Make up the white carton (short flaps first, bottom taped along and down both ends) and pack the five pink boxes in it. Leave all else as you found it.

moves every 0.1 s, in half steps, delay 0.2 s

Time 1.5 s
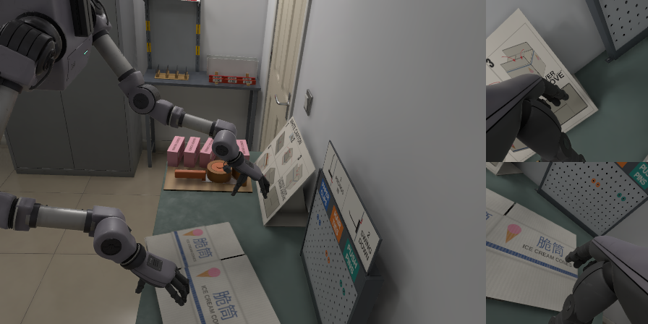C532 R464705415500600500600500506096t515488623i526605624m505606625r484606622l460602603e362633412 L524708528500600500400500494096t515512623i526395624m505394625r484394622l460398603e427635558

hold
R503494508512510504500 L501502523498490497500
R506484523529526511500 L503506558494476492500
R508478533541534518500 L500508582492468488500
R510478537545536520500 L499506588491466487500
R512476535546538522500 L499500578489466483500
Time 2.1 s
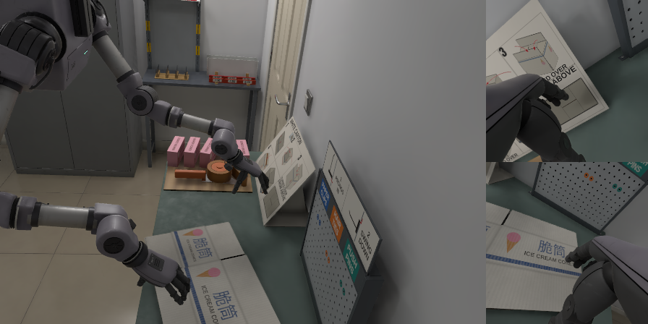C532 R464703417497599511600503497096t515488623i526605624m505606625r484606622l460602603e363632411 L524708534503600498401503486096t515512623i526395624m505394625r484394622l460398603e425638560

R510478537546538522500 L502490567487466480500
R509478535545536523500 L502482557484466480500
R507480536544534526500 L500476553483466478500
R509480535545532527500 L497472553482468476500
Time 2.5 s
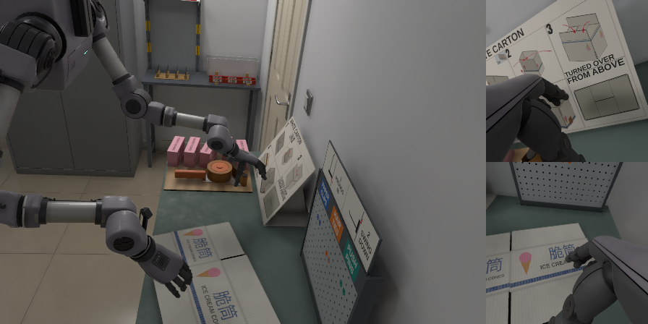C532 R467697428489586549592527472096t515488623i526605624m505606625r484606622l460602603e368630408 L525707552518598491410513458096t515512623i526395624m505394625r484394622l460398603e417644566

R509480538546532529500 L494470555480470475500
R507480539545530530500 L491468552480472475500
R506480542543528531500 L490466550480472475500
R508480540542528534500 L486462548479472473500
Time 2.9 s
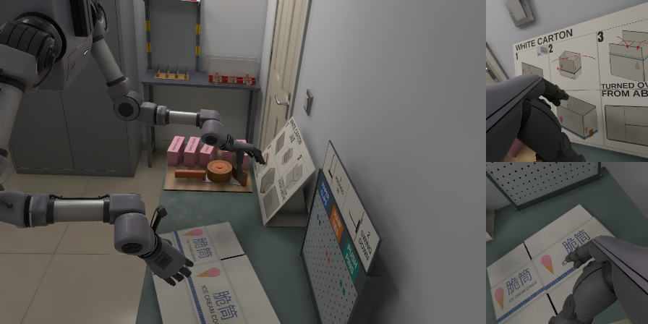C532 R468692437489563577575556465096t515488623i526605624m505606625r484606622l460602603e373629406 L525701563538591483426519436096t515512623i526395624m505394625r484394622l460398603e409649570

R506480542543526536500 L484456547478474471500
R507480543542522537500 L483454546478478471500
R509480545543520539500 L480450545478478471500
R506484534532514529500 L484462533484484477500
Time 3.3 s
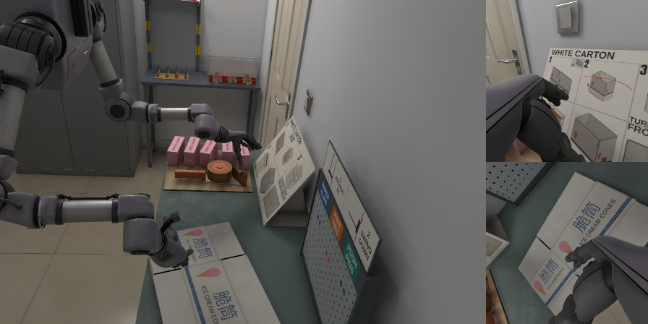C532 R470687447495532595551582475096t515488623i526605624m505606625r484606622l460602603e377630407 L523691573559578479445521419096t515512623i526395624m505394625r484394622l460398603e400652574

R502492513513506513500 L492482513
L498498501498498497500
R500500500
hold
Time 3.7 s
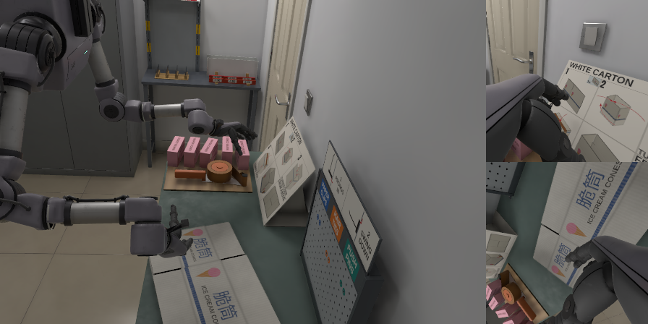C532 R471683452499513599534593488096t515488623i526605624m505606625r484606622l460602603e381633409 L520685579571567478455520413096t515512623i526395624m505394625r484394622l460398603e393654577

hold
L502498499
L501494502501500497500
L503490505499498491500
L505484511497498485500
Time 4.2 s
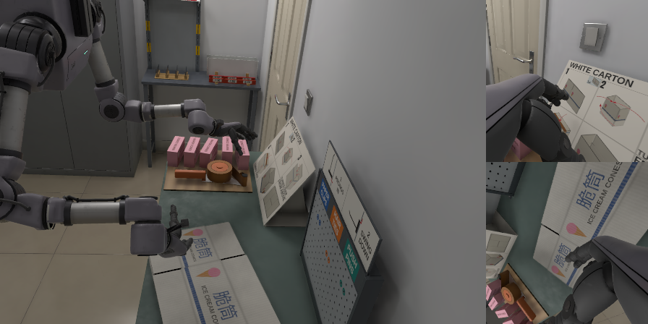C532 R471683453499513599535593488096t515488623i526605624m505606625r484606622l460602603e381633409 L521685579571567478455519413096t515512623i526395624m505394625r484394622l460398603e393654577

L507476514494498480500
L506466515493498476500
L506460515491500470500
L505456514490504463500
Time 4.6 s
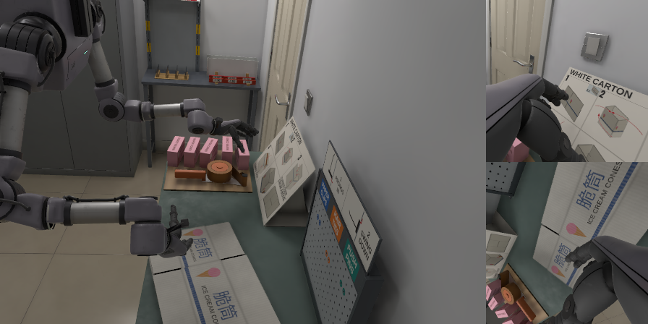C532 R471683453499514599535593488096t515488623i526605624m505606625r484606622l460602603e381633409 L522682580576561478458522412096t515512623i526395624m505394625r484394622l460398603e392654578

L502450511489508462500
L498444504486512461500
L491442497483518461500
L483446490480526463500
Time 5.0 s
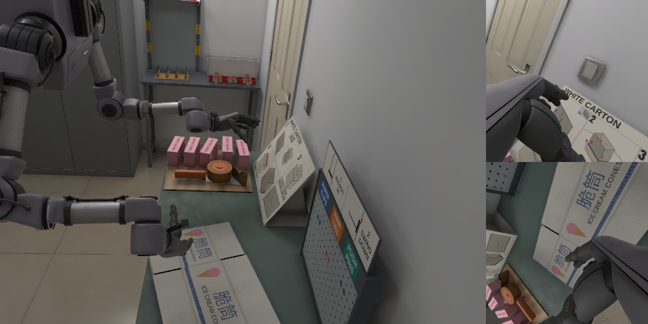C532 R471683453499514599535593488096t515488623i526605624m505606625r484606622l460602603e381633409 L523670583589536472462525411096t515512623i526395624m505394625r484394622l460398603e390655581

L478450481478534464500
L473454475477542470500
L465462466475548478500e479500526
L458472466477552487500
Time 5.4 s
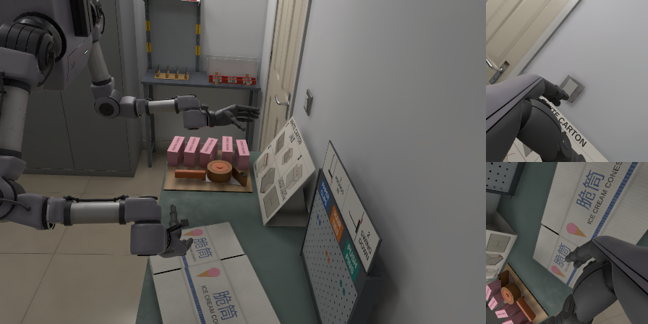C532 R471683453499514599535593488096t515488623i526605624m505606625r484606622l460602603e381633409 L520658581588506453453525415096t515512623i526395624m505394625r484394622l460398603e386655585

L451484460477556498500
L447498461478558510500
L443510462479558522500
L438522469482556531500
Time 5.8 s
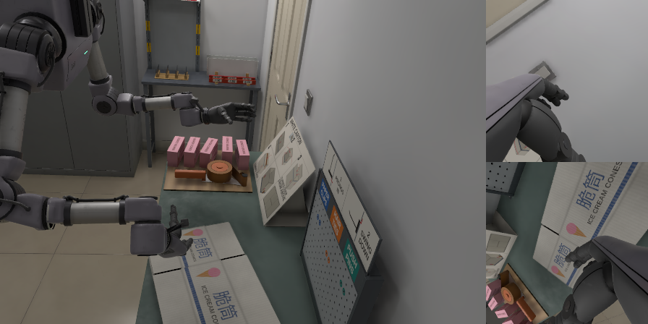C532 R471683453499514599535593488096t515488623i526605624m505606625r484606622l460602603e381633409 L511651572564487424426518435096t515512623i526395624m505394625r484394622l460398603e381655591

L436532473486552541500
L437540482489546548500
L439548488492540556500
L441550499497532560500
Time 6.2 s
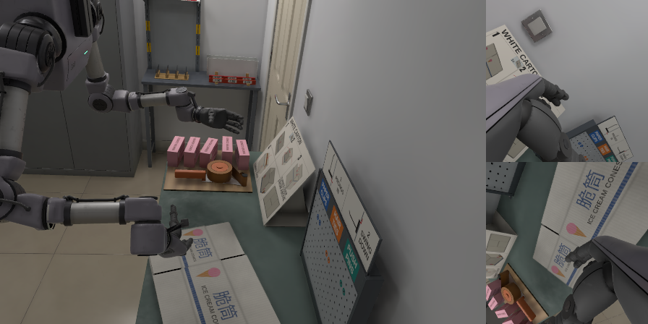C532 R471683453499514599535593488096t515488623i526605624m505606625r484606622l460602603e381633409 L498654564535486407406496465096t515512623i526395624m505394625r484394622l460398603e376654596

L441552506500524560500
L446550513504518560500
L449550518507512560500
L452546522509506557500
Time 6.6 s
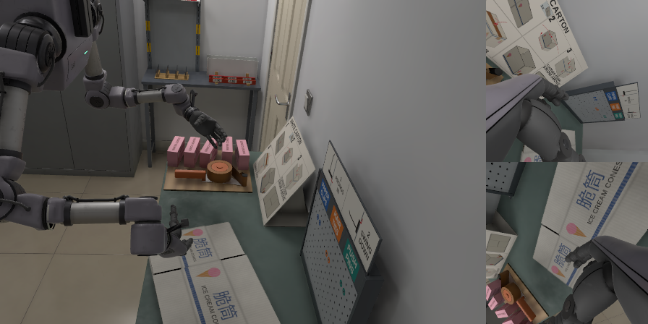C532 R471683453499514599535593488096t515488623i526605624m505606625r484606622l460602603e381633409 L484665562514491401411455492096t515512623i526395624m505394625r484394622l460398603e372653601

L455542523509502552500
L461536524509498545500
L466530525511496538500
L471524522510496532500
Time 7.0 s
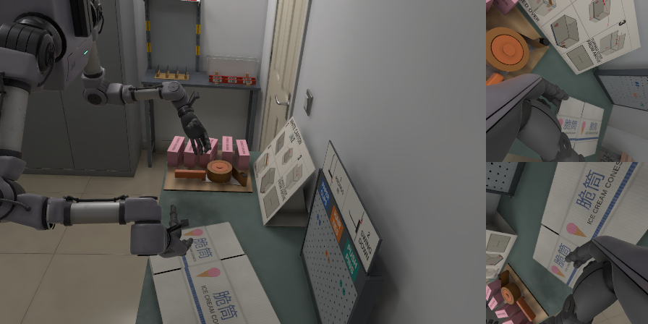C532 R471683453499514599535593488096t515488623i526605624m505606625r484606622l460602603e381633409 L472677567508502400441419493096t515512623i526395624m505394625r484394622l460398603e369652605

L480518516507496524500
L486512512507498517500
L493506507504498509500
hold
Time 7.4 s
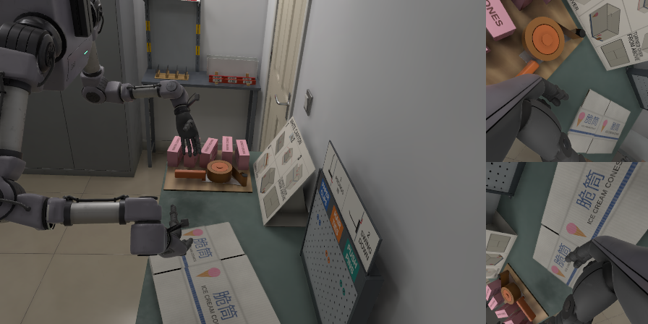C532 R471683453499514599535593488096t515488623i526605624m505606625r484606622l460602603e381633409 L465682572510511401463408486096t515512623i526395624m505394625r484394622l460398603e367651608

hold
hold
B500498501
B500490505
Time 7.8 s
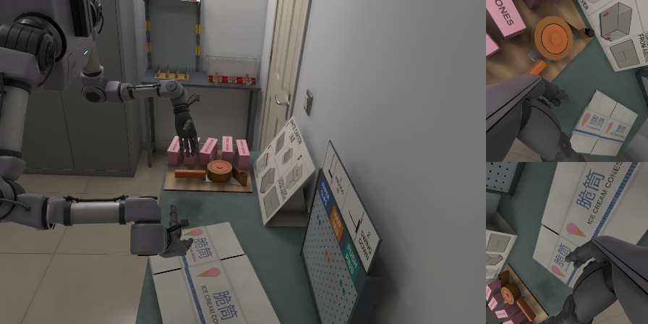C532 R471683453499514599535593488096t515488623i526605624m505606625r484606622l460602603e381633409 L464683573511513401467407484096t515512623i526395624m505394625r484394622l460398603e367651608

B500480510
B500469515
B500458520
B500450524
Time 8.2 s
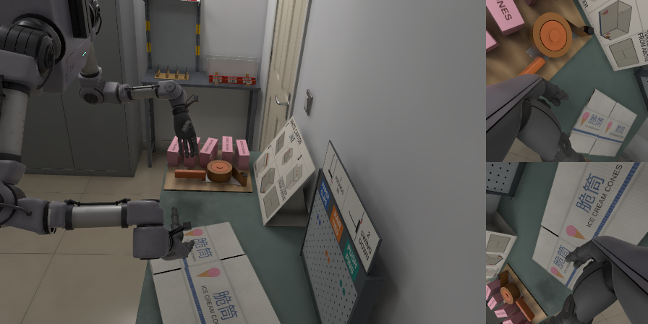C532 R473683449497513599535593488096t515488623i526605624m505606625r484606622l460602603e383633405 L464683569513513402467407483096t515512623i526395624m505394625r484394622l460398603e366651604

B501443528
B501439530
B501435531
B501432532
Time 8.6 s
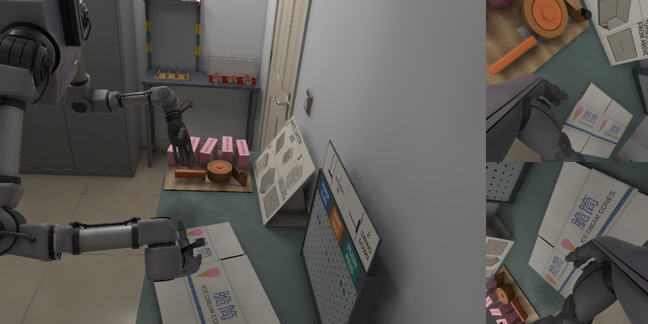C532 R480683435490514599536593491096t515488623i526605624m505606625r484606622l460602603e393633386 L462683554520513403469407481096t515512623i526395624m505394625r484394622l460398603e362651583

B502433532
B502434532
B501437531
B501443528
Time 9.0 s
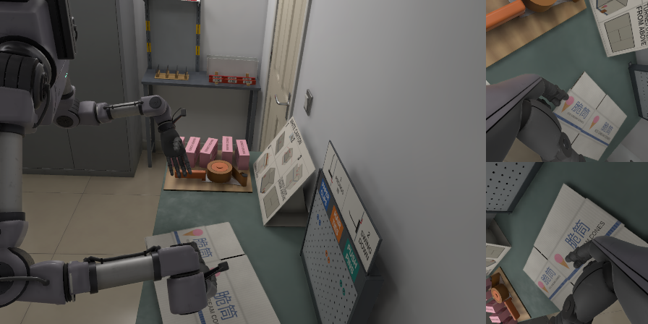C532 R491683417480513597536593494096t515488623i526605624m505606625r484606622l460602603e409633360 L461683534529513405471407478096t515512623i526395624m505394625r484394622l460398603e359651553

B501449525
B500457521
B500466517
B500477512
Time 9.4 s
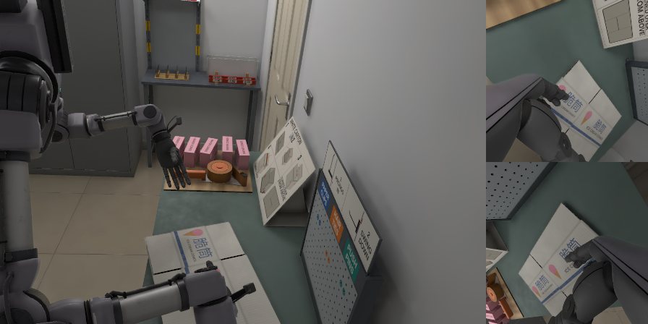C532 R501683404472514595537593497096t515488623i526605624m505606625r484606622l460602603e425633340 L463683517537513408472407476096t515512623i526395624m505394625r484394622l460398603e359651528

B500488506
hold
hold
hold
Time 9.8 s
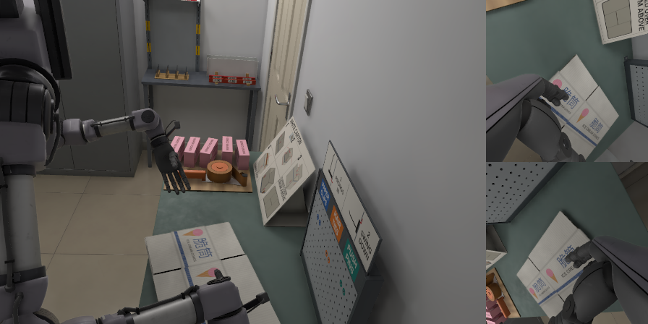C532 R505683399470514594537593498096t515488623i526605624m505606625r484606622l460602603e432633331 L463683512540513409473407475096t515512623i526395624m505394625r484394622l460398603e360651516

hold
hold
Lt505497501i500497499m500499500
Lt534476502i501487494m500492499r500497499
Lt557446489i502478488m500478495r499488496l499496497
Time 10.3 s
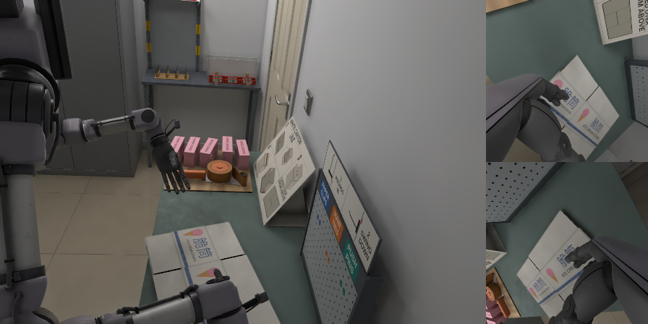C532 R505683399470514594537593498096t515488623i526605624m505606625r484606622l460602603e432633331 L463683512540513409473407475096t515512623i526395624m505394625r484394622l460398603e360651516

Lt553420469i504466475m500465486r498475488l498492495
Lt516411453i503475479m500468484r497472484l497485488
Lt486433461i502487487m500480486r498480486l496483485
Lm500490491r499490491l497489489
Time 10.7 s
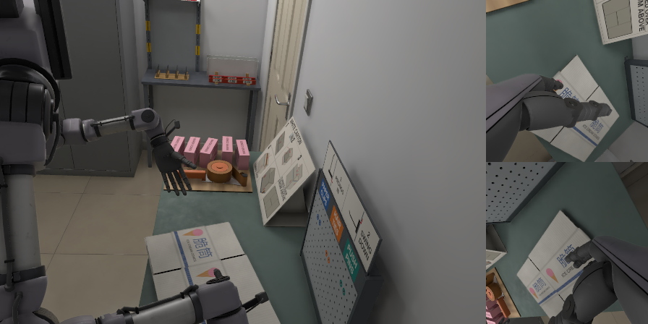C532 R505683399470514594537593498096t515488623i526605624m505606625r484606622l460602603e432633331 L463683512540513409473407475069t579449606i529366607m505365617r482375614l459394601e360651516

Li500497497m500493492r499492492
Lt492495498m500495495r499494493l499497496
Rt505503501i500503499 Ll499496495
Rt534524502i501513494m500508499r500503499
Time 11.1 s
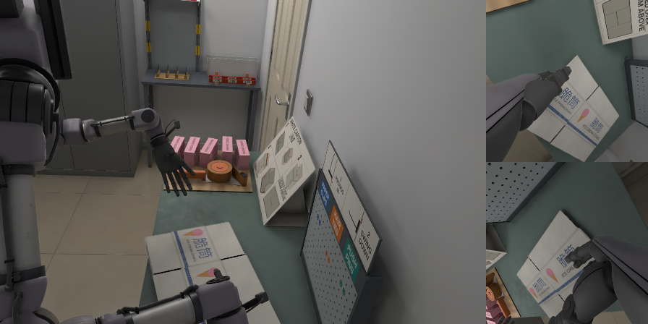C532 R505683399470514594537593498096t515488623i526605624m505606625r484606622l460602603e432633331 L463683512540513409473407475029t560398575i530359599m505350605r480360602l457382591e360651516

Rt557554489i502522488m500522495r499512496l499504497 Lt501500500
Rt553580469i504534475m500535486r498525488l498508495
Rt516589453i503525479m500532484r497528484l497515488
Rt486567461i502514487m500521486r498520486l496517485 Lt499500500
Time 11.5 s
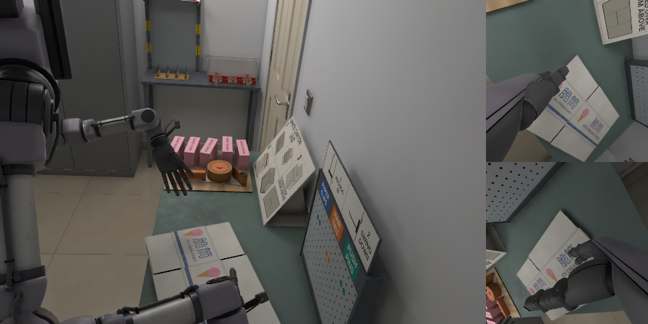C532 R505683399470514594537593498085t561521621i528621617m505621623r483614619l460603603e432633331 L463683512540513409473407475030t557396574i530357597m505347602r480356597l456381589e360651516

Rm500510491r499510492l497511489 Lt498499500
Ri500502497m500507493r499508492
Rt492505498i500502497m500505495r499506493l499503496 Lt499500500
R498520501l499504495 L503520493
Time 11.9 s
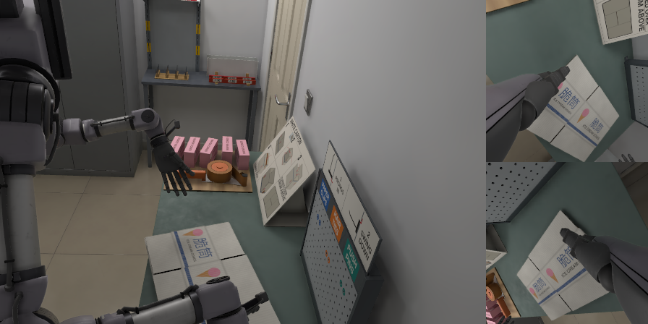C532 R505683399470514594537593498030t561601576i530642599m505649606r481639604l457618590e432633331 L463683512540513409473407475030t557397574i530357597m505347602r480356597l456381589e360651516

R497556502i500501499r500502498 L505556482
R494584502t501500500 L506584474t500499500
R494590502 L507590471
R495584503t499500500 L506584474
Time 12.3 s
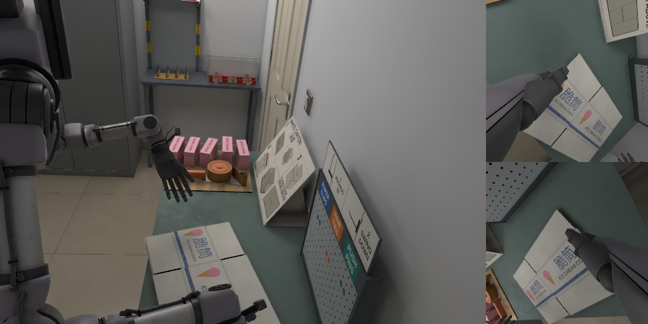C532 R505691399470513594537593499030t556604574i530644597m505653602r480645597l456619589e431636335 L464691509539513409473407475030t556397574i530357597m505347602r480356597l456381589e361652513

R497570502t497501500 L505570479
R497556502 L504554488
R499544503t496501500 L503542493
R499528503t501500500 L501530497
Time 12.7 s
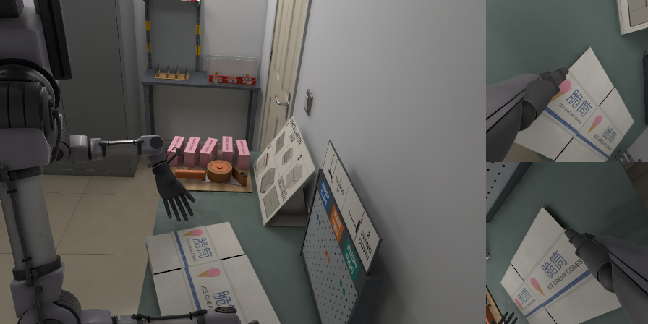C532 R504706400470513594537593499030t556604574i530643597m505653602r480645598l456619589e433644346 L465706505539512409473407476029t556396574i530357597m505347602r480356597l456380589e368655504

R498512501
Rr500501498 Lm500498498
Rr500502498 Lm500496496r500497498
Rm500504495r500503497 Lm500495495
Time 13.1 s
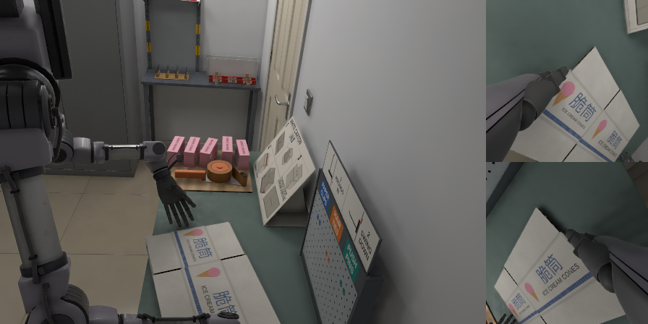C532 R504712400470515594537593498028t556604574i530643597m505650606r480642601l456619589e434645350 L466712504540514409473407474027t556396574i530357597m505350605r480358600l456380589e370655503

R492502510m500505494r500504495 L499504491
R488500525m500506493r499505494 L503506476m500495494
R484498530r499504494 L508508461m500495494
R483498521m500504495r500503496 L510508450m500495494
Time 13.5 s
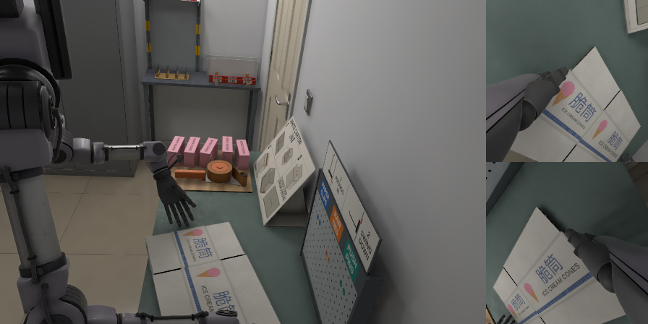C532 R504712401470516594538592497028t556604574i530643597m505651604r480643600l456620589e433646350 L466712503540515409474407473028t556396574i530357597m505349605r480357600l456380589e370655502

R485498503m500504496r500502497 L505510443m500494493r500497497
R489498481r500501500 L503514437r500497496
R488500479r500499502 L504518427r500498497
R487502499m500500499r500498503 L507522425
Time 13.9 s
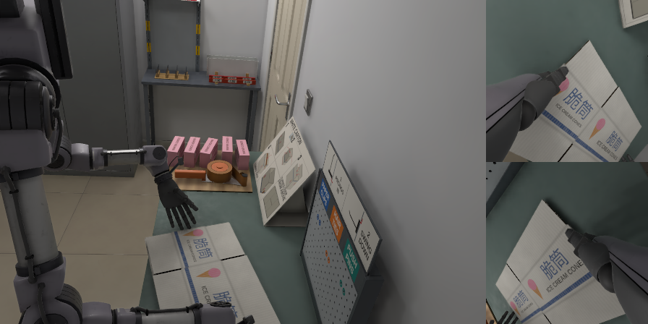C532 R502711405470515594539592497031t556604574i530643597m505656599r480647595l456620589e430647351 L468712497541519411473409469030t556396574i530357597m505344599r480354596l456380589e372656494

R482502524m500499500 L507522425m500500501r500502503
R479502536m500498502r500499501 L511522423m500504506r500504505
R477494535m500499502 L506524431m500506511r501508512
R480482528m500496506r501496506 L501526444m500510518r502513521
